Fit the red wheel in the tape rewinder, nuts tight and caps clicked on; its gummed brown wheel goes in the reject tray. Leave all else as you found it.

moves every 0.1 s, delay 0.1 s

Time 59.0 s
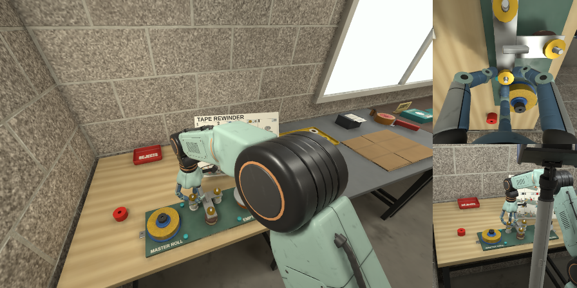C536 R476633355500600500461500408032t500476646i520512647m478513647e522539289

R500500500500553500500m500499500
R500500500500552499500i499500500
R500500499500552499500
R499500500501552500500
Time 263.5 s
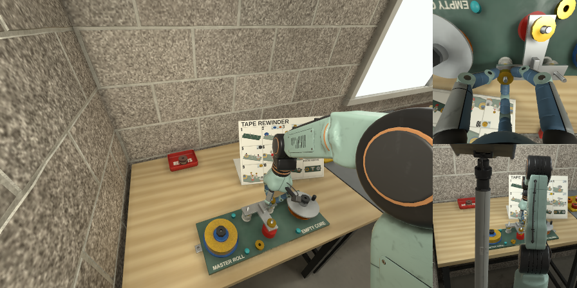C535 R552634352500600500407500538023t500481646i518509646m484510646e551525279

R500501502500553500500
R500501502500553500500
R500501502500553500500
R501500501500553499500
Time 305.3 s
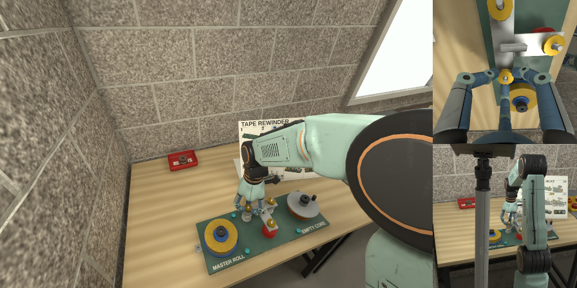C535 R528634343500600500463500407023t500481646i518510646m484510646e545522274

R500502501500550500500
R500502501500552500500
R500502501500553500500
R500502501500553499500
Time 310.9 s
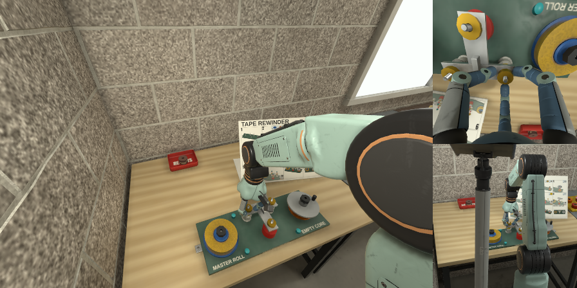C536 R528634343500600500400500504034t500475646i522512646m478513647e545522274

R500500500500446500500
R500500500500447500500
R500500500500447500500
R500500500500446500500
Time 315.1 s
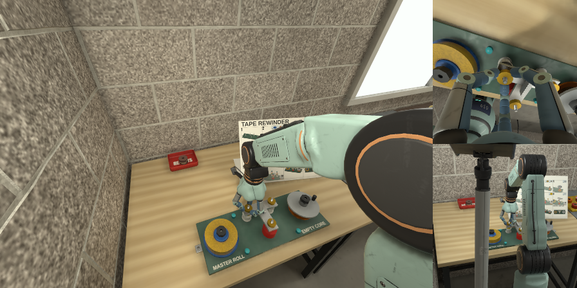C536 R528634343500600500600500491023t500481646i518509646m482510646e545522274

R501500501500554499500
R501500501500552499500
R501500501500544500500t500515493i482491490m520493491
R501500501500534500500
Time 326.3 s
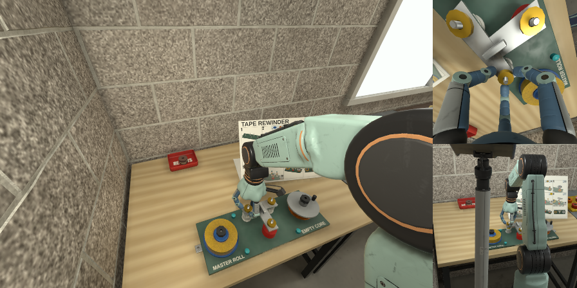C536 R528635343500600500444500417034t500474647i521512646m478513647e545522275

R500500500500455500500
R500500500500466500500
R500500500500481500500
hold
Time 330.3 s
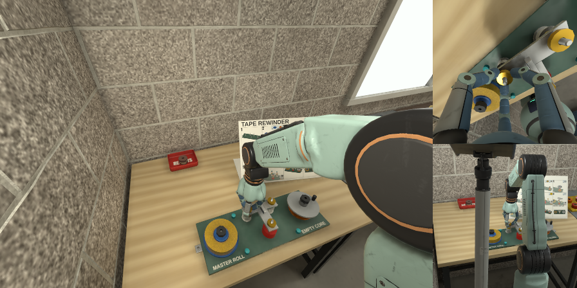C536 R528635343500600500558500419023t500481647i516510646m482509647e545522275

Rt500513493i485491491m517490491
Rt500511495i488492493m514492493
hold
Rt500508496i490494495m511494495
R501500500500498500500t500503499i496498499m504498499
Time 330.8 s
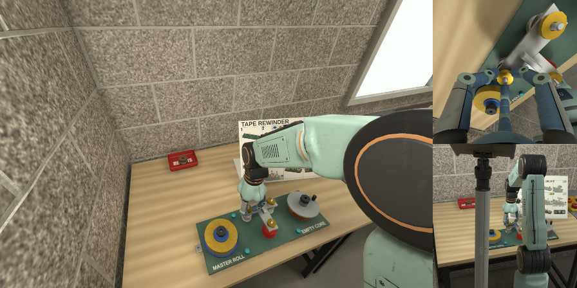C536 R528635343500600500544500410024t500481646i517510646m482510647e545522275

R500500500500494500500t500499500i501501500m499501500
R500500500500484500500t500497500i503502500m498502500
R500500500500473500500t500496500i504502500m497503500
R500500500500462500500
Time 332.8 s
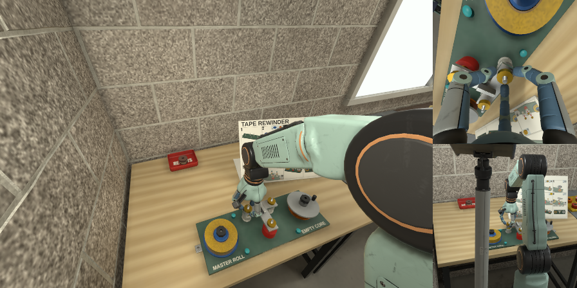C536 R528635343500600500457500590034t500475647i521513647m478513646e545522275

R500500500499448500500
R500500500499448500500
R500500500500449501500
R500500500500449501500
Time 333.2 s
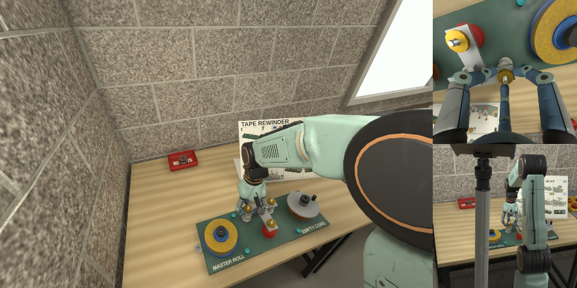C536 R528635343500600500406500533034t500475647i521513647m478513646e545522275

R500500500500448500500
R500500500500449500500
R500500500500450500500
R500500500500458500500
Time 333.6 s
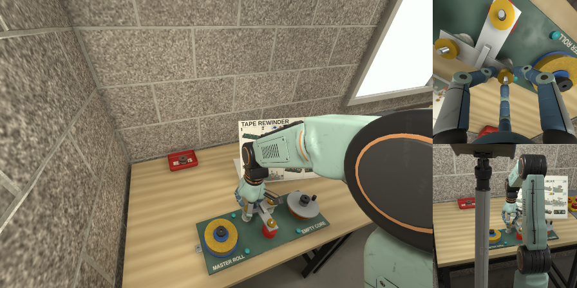C536 R528635343500600500410500457034t500475647i521513647m478513646e545522275

R500500500500468500500
R500500500500481500500
hold
hold
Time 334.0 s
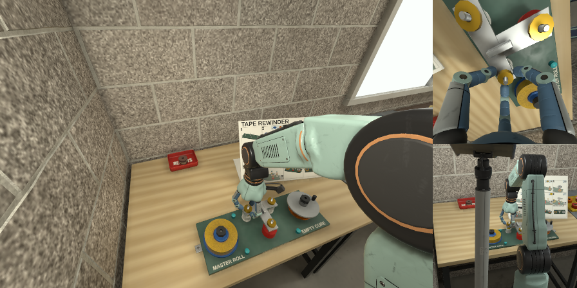C536 R528635343500600500441500419034t500475647i521513647m478513646e545522275

hold
Rt500505500i495497500m504498500
R500500500500502500500
R500500500500506500500t500505500i495497500m504498500
R500500500500511500500t500505500i499499499m504498500
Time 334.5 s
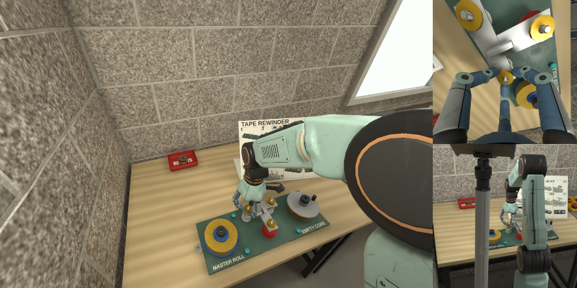C536 R528635343500600500440500420028t500479647i519511647m480511647e545522275

R500500500500520500500t500503499i495497498m503498499
R500501500500529500500t500508496i487494494m510494495
R500501500500541500500t500511495i483492492m513491493
R500500500500550500500
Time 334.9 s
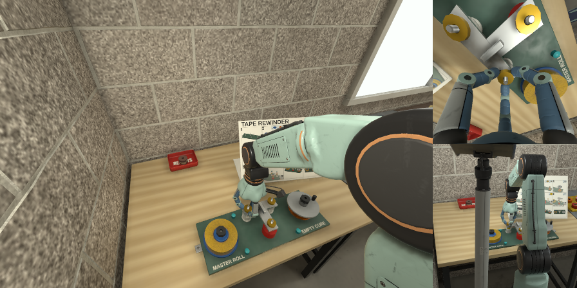C536 R528635343500600500420500440025t500480647i519510647m482511647e545522275

R500500501500554500500t500511495i483492492m513492493
R499500501500555500500t500512494i481491490m515491492
R499500501500555499500t500513493i479490489m517490491
R500500501500555499500t500514493
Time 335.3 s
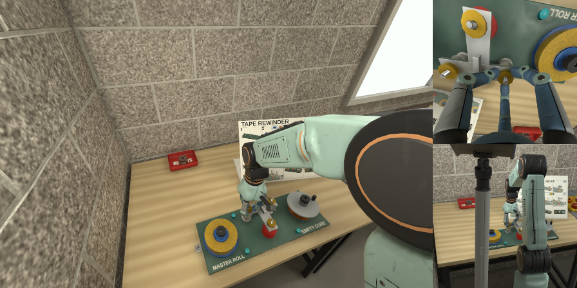C535 R528635343500600500401500515024t500481646i518510647m482510646e545522275

R500500501501555500500m517490491
R500500501501554500500
R500499501500555500500
R500500502500555500500
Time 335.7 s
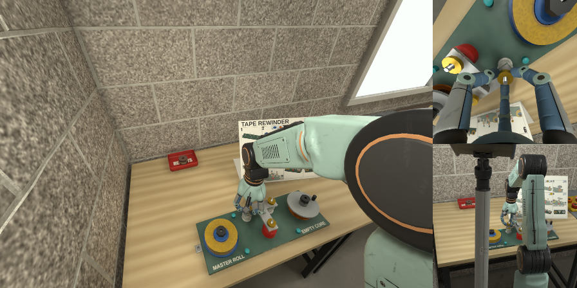C535 R528635343500600500445500583024t500481646i518509647m482510646e545522275

R500500502500555499500i476495488
R500500502501555499500i473501488
R500499503501555499500i471506488m516487490
R501499503501554500500i474508491m515484490
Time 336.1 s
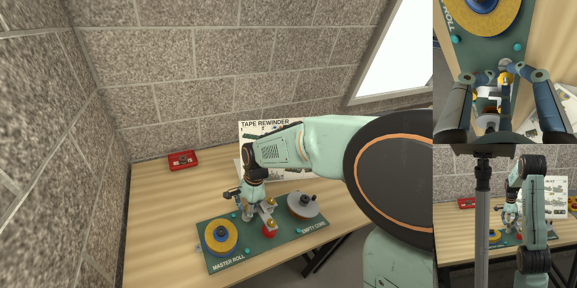C535 R528635343500600500524500597023t500482646i520499645m484512646e545522275

R501500502500549500500
R502500501500542500500
R502500501500535499500
R502500501500529499500i475505490m515484489
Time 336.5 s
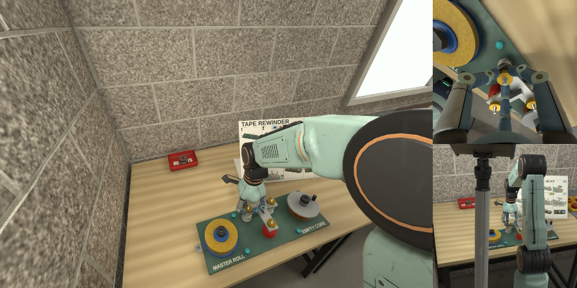C536 R528635343500600500586500551023t500481646i518504646m483512646e545523275

R502500501500525500500
R502500500501521500500m515482489
R502500500500516500500
R502500500500512500500m514481489
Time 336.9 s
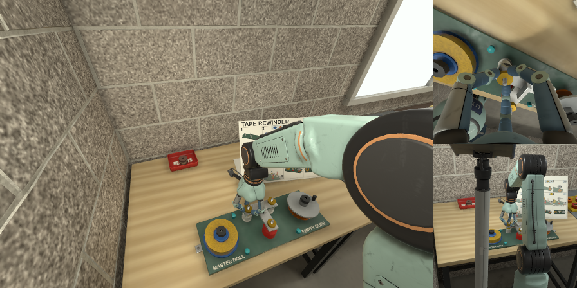C536 R528635343500600500598500519023t500482646i518503646m483513646e545523275

R502500500500508500500
Rt501514493m514479489
R501500499
Ri479500491m513479489
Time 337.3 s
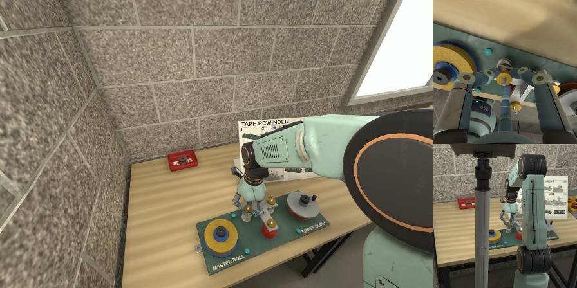C536 R528635344500600500599500510024t500480646i516509646m482513646e545523275

Rt500512495i487496494m513488492
Rt500504498i495500498m504495498
Rt500499500i501501500m499501500
Rt500497500i502503500m497501500
Rt500496500i503503500m496501500
hold
Rm499500500
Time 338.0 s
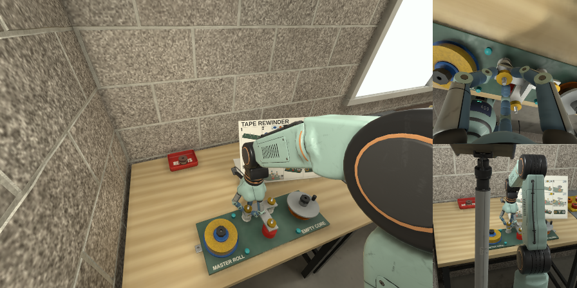C536 R528635343500600500599500510032t500476646i519511646m479514646e545522275

hold
R500499500
R500493500
R500485500i502501500
R498476501500501500500m499499500
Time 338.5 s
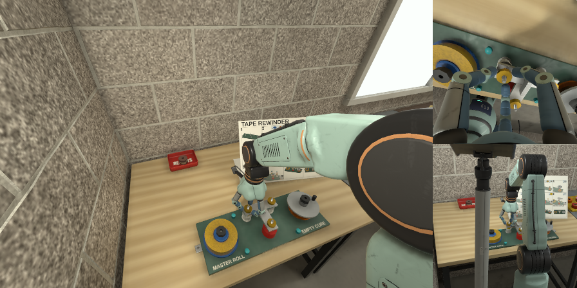C536 R528633343500600500599500510033t500475646i520512646m479514646e545522274

R493471502500503499500t500499500i502501500
R482477503500505499500i502501500
R473489504500507500500
R474508503500508500500
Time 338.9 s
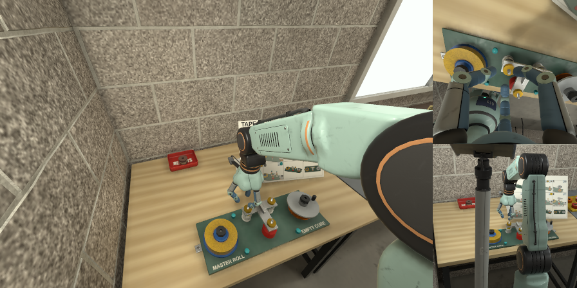C535 R521623344500600500600500503035t500474646i522513646m478513646e544520271

R482522502500507500500
R491530501
R497531500
R500524500
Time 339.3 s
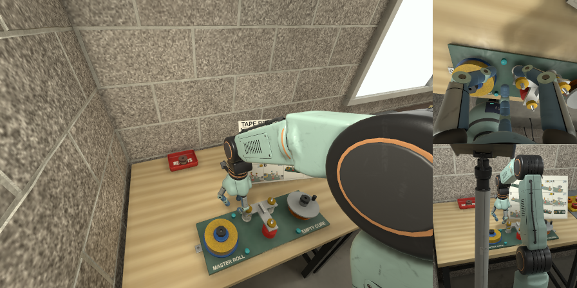C536 R516633345501600500600499497036t500474646i522513646m478513646e541523276

R500514500
R500506500
hold
hold
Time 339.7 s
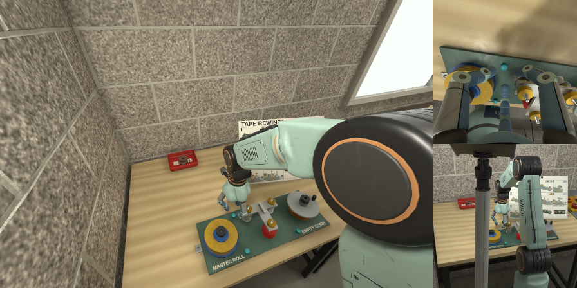C536 R516638345500600500600500497036t500474646i522513646m478513646e540525279

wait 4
R500507500
R500514499
R500519500
R500521500
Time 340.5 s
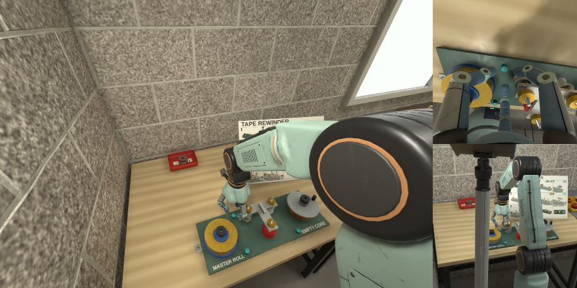C536 R516641345500600500600500497036t500474646i522513646m478513646e540526280

R500517500
R500510500
R500505499
hold
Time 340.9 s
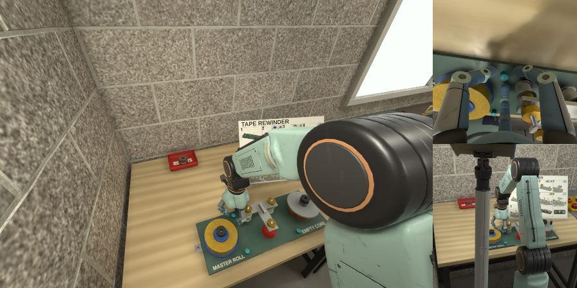C536 R516648345500600500600500497036t500474646i522513646m478513646e538529284

hold
hold
Rt500505500i497498500m504498500
hold
Rt500505500i497498500m504498500
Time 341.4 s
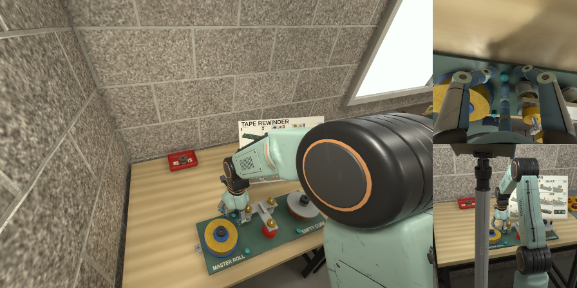C536 R516649345500600500600500497030t500478646i521512646m480512646e538529284

Rt500505500i496498500m504497500
Rt500505500i496498500m504497500
Rt500505500i496498500
Rt500505500i496497500m504498500
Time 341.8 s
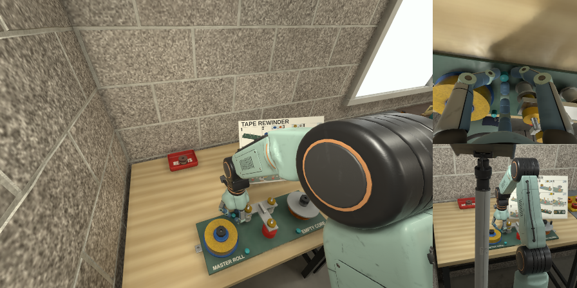C536 R516649345500600500600500497020t500483646i517510646m485509646e538529284

Rt500505500i496497500m504498500
Rt500505500i496497500m504498500
Rt500505500i496498500m504497500
Rt500501499i498499499m502498499
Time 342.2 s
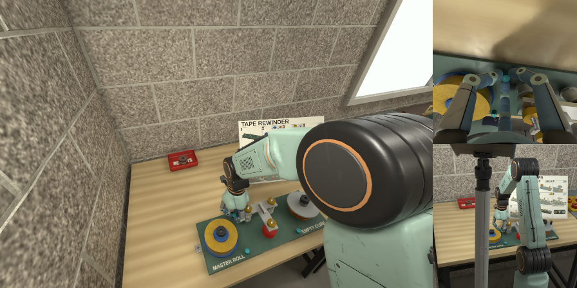C536 R516648345500600500600500497012t500488647i514508647m487508647e538529284

Rt500505497i494496496m507495496
Rt500508495i489494493m511493493
Rt500510495i488493493m513493492
R500496500i489494494m512493493
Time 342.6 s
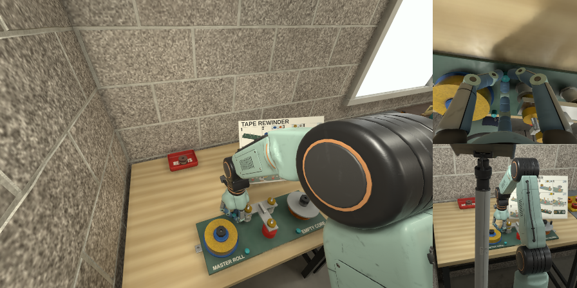C536 R516649345500600500600500497010t500488646i512507646m488507646e538529284

R500490501
R500480501
R500467500
R500459500
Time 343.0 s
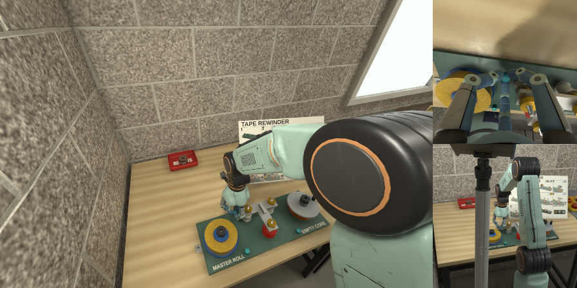C536 R516642345500600500600500497010t500488646i513507646m488507646e539527281

R500457500
R506463500
R516471499
R524484497
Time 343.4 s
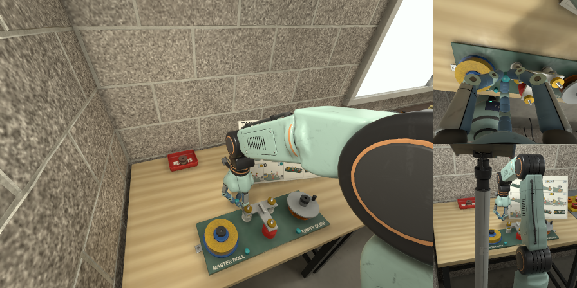C536 R518625345500600500600500497010t500488646i513507646m488507646e542522273

R527499496
R521508497
R511511499
R504508500
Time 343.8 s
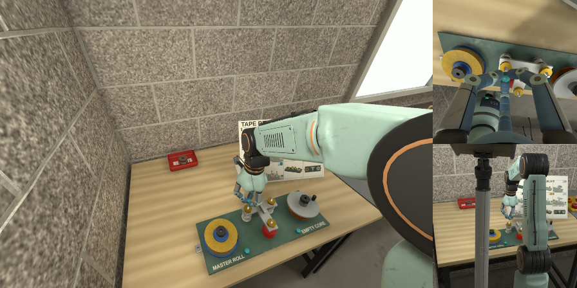C536 R528625343500600500600500497010t500488646i513507646m488507646e546520270

R501504500
hold
hold
hold
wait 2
